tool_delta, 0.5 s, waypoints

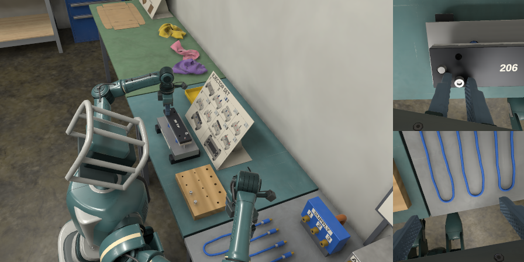R 173 893 533, 0 100 0, 40 0 -92, 110. L -95 993 1200, 0 100 0, 14 0 -99, 20. Base. Camera 1140, 3 68 73, 100 -5 0

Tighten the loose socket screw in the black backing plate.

R500500500500500500500 L500500500499500377500 B500500500
